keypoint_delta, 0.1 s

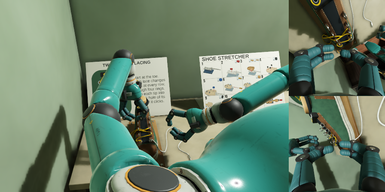R 71 487 723, -79 50 36, 44 87 -23, 13, tips 0 -16 130, 12 14 131, -12 14 131. L -58 463 751, 11 99 -10, 86 -15 -48, 13, tips 0 16 129, 12 -14 131, -12 -14 131. Base. Camera 613, -2 44 90, 100 5 0

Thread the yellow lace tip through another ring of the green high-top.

R500500499498496502502504500i500499500m500500500 L519501494468507513481499518t500500500i500499500m500500500 B500500500
